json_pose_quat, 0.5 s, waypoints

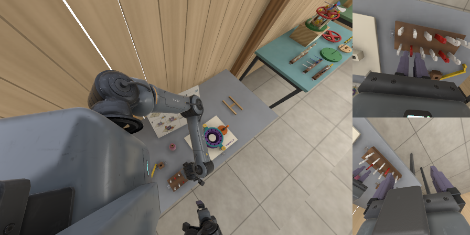R 254 -197 220, 0 0 -100, 0 -100 0, 94. L 240 15 103, 0 0 -100, -91 -41 0, 17. Base. Head 80 68. Camera 170 56 955, 6 37 -93, 98 -17 0
{"right": {"position": [0.254, -0.197, 0.220], "rotation": [0.000, 1.000, 0.000, 0.000], "gripper": 0.094}, "left": {"position": [0.240, 0.015, 0.103], "rotation": [0.001, -0.841, 0.541, 0.000], "gripper": 0.017}, "base": [0.000, 0.000, 0.000], "head": [1.397, 1.188]}

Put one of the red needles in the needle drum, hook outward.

{"left": {"position": [0.240, 0.017, 0.079], "rotation": [0.001, -0.843, 0.538, 0.000], "gripper": 0.000}, "head": [1.396, 1.188]}
